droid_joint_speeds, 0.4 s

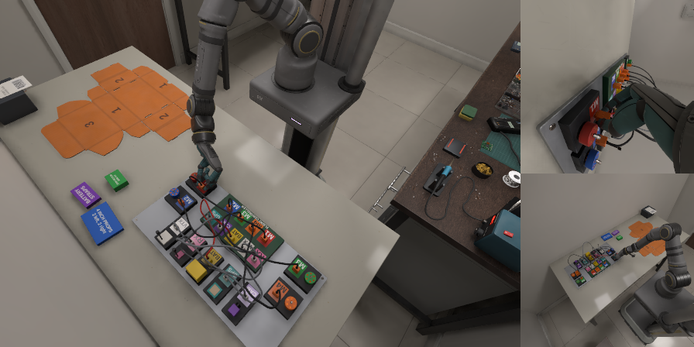R joints 26 45 18 114 -85 -38 -34, 526 58 38, 71 6 -70, -8 100 0, 3, tips 10 30 103, 14 53 106, 6 38 52. Torso joints 581. Base. Camera 748 437 696, -45 -36 -82, -67 74 5

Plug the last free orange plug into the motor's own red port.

[0.00, -0.03, 0.01, 0.02, 0.01, 0.01, 0.00, 1.00, -0.003, -0.014, 0.008, -0.004, 0.017, 0.011, 0.000, 0.000, 0.000, 0.000, 0.000, 0.000, 0.000]
